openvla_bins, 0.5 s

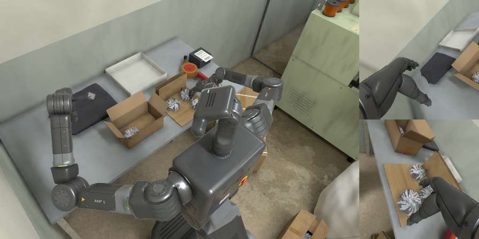R 124 -128 1605, -5 63 78, -99 -11 3, 96, tips 15 -12 123, 24 106 124, 7 106 125, -10 40 66, -22 39 60. L -439 -53 1096, -10 46 88, 36 84 -40, 96, tips 15 12 123, 21 -106 124, 4 -106 125, -13 -107 122, -28 -104 102. Base. Camera 2049, 5 -62 -78

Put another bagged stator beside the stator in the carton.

127 130 130 128 128 128 255 128 128 128 128 128 128 128 128 128 128 128 128 128 128 128 128 128 128 128 128 128 255 128 128 128 128 128 128 128 128 128 128 128 128 128 128 128 128 128 128
